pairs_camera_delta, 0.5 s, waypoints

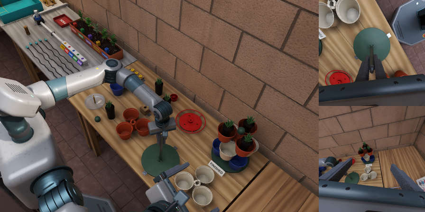R 106 224 707, 56 -8 82, 53 80 -29, 128. L 10 187 1352, -2 65 76, -96 20 -20, 15. Base. Camera 1340, 2 -65 -76

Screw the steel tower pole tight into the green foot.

R: position x=+0 y=+0 z=+0 rotation rx=+0.0 ry=+0.1 rz=+0.0 | L: position x=+1 y=+2 z=-2 rotation rx=-1.3 ry=+44.8 rz=+52.6 grip=-15 | base forward=+0 left=+0 turn_left=+0.0
